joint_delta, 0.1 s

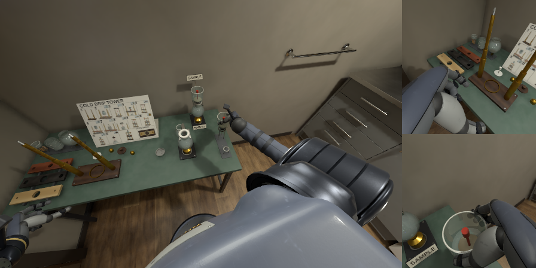R joints -12 41 1 106 -2 -56 113, 509 -469 203, 63 17 -76, 25 -97 0, 74, tips 14 5 125, 21 95 127, 4 93 125, -12 92 122, -28 101 104. L joints -16 21 19 126 26 -62 55, 464 339 268, 44 -47 -77, -73 -68 0, 49, tips 15 -3 125, 15 -90 125, 6 -44 74, -10 -40 66, -21 -39 59. Torso joints 799. Head -33 53. Camera 113 -42 802, 51 -33 -80, -55 -84 0

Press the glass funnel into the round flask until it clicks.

R500542529565555435486486t503543492i500482502m500483498r500501500l500500500 L499500500499500501499500t500500500i500500500m500500500r500500500l500500500
